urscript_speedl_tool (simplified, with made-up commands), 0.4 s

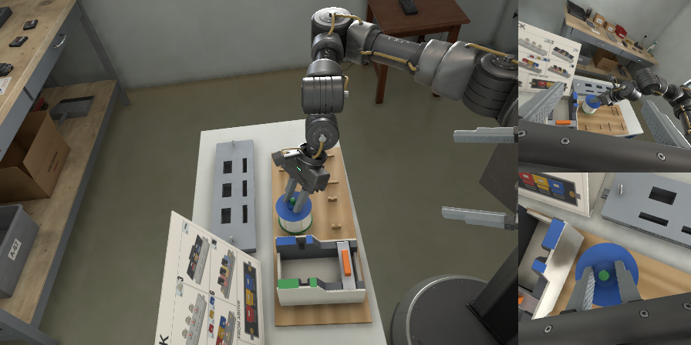R -16 769 555, -37 89 -27, -58 0 82, 30. L 228 449 353, -86 29 43, 34 -31 89, 110. Camera 1738, -10 75 65, 99 13 0

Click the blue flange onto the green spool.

right: speedl(in_tool([-0.005, -0.002, 0.010, 0.01, 0.01, 0.00]), a=5)
right: rq_move(158)
left: speedl(in_tool([0.000, 0.000, 0.000, 0.00, 0.00, 0.00]), a=5)
left: rq_move(0)
